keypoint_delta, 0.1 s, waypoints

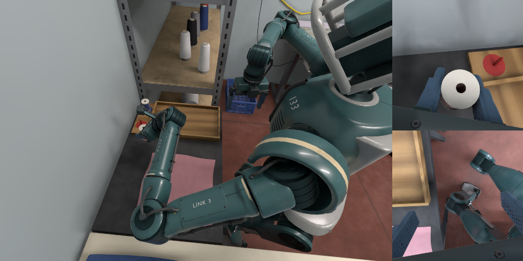R 211 511 560, 1 100 0, 99 -1 10, 110. L -185 594 482, -65 70 29, 41 0 91, 34. Base. Camera 686, 3 77 64, 100 -4 0

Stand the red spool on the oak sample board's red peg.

R499499502502501496502500496 L514502562487499472515499533 B500500500
